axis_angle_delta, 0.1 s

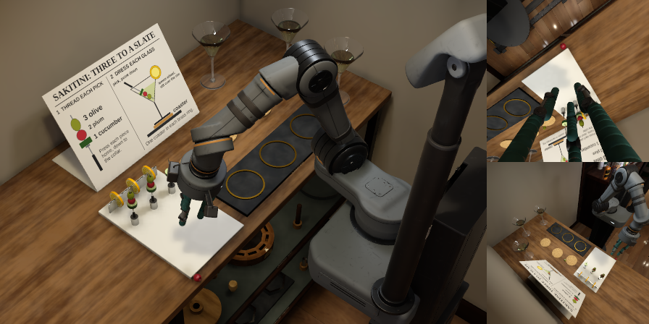R 427 257 170, 26 1 -97, -15 99 -3, 39. Camera -268 945 1369, 42 -54 -73, -78 -62 1

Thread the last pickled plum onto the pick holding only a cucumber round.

position: -3.2 2.2 -3.9; rotation: -0.24 -0.38 0.89 10.6
